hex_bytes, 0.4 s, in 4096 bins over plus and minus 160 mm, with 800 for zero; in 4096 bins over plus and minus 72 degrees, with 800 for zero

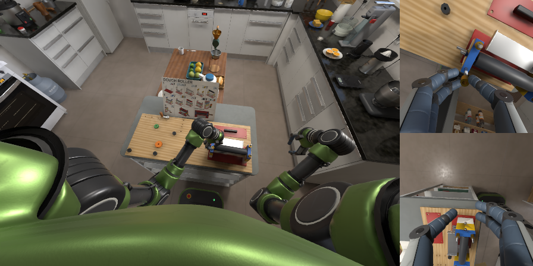R 488 662 266, 0 100 0, 0 0 -100, 32, tips 0 -25 146, 12 24 146, -12 24 147. L 77 725 299, -1 100 -2, 99 2 17, 13, tips 0 12 146, 12 -22 147, -12 -15 148. Base. Head 8 62. Camera 1825, 0 88 47, 100 0 0

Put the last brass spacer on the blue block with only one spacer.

800800800800800800BDC80080080080080080080080080081580A87B8057F3800FEE800800800800800800800800800800800800800800
